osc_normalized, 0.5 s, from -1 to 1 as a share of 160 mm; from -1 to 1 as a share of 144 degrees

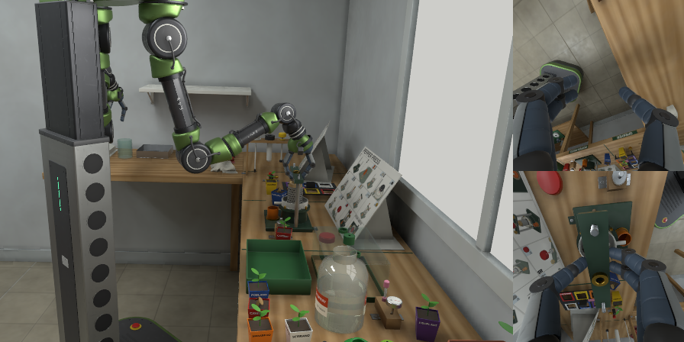R 512 -418 1002, 5 9 -99, -71 71 3, 27, tips 0 -23 144, 12 21 146, -12 21 147. L 332 541 1091, 0 0 -100, 98 20 0, 60, tips 0 39 145, 12 -38 147, -12 -38 147. Base. Camera -742 -1398 1451, 70 66 -27, 69 -72 3

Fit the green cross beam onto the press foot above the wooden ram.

[0.001, -0.004, 0.080, 0.000, 0.000, 0.000, 0.22, 0.000, -0.084, 0.009, 0.000, 0.081, 0.001, 0.000, 0.082, 0.002, 0.000, 0.000, 0.000, 0.000, 0.000, 0.000, 0.04, 0.000, 0.000, 0.000, 0.000, 0.000, 0.000, 0.000, 0.000, 0.000, 0.000, 0.000, 0.000]
